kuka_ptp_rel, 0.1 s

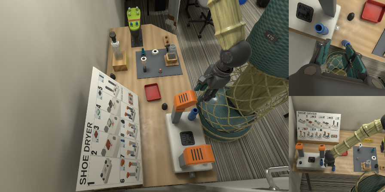R joints 127 10 53 124 -82 -51 116, 545 79 175, 17 -3 -98, -24 -97 -2, 46. Torso joints 670. Base. Camera 878 317 754, -13 -49 -86, -93 36 -7

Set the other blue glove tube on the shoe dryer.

PTP_REL {A1 -0.33, A2 0.59, A3 -1.41, A4 1.53, A5 -2.38, A6 0.99, A7 0.89}
